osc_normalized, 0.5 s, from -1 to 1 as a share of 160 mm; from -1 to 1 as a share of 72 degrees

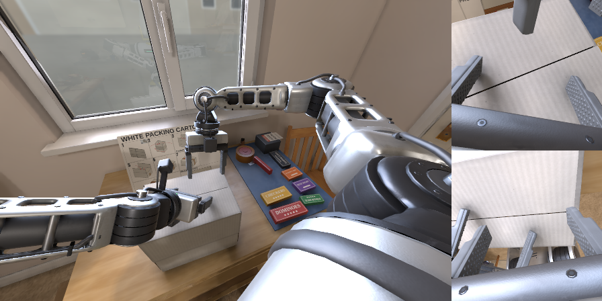R 381 -228 270, -22 26 -94, -38 -91 -17, 90. L 367 -159 229, 39 -61 -70, -84 -54 0, 100. Base. Head -42 38. Camera 104 -57 603, 59 -53 -62, -67 -74 0

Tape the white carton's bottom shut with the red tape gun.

[0.160, -0.438, 0.069, 0.131, -0.281, -0.104, -0.27, 0.000, 0.000, 0.000, 0.000, 0.000, 0.000, -0.82, 0.000, 0.000, 0.000, 0.000, 0.000]
